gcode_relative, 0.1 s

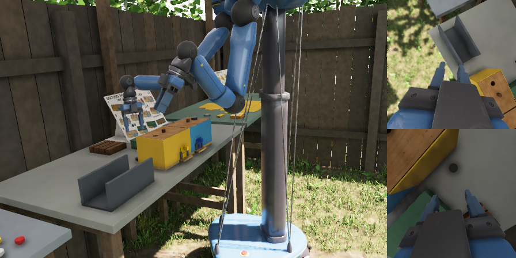R 590 36 143, -7 19 -98, 92 39 1, 64. L 451 433 305, 51 16 -85, 31 -95 0, 32. Base. Camera 423 1536 505, -8 -97 -25, -99 9 -6

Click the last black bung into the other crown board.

T1 G91 G1 X-0.2 Y-0.3 Z0.1
T2 G91 G1 X0.0 Y-0.4 Z0.0
M100 (base) 5.2 11.6 -0.5
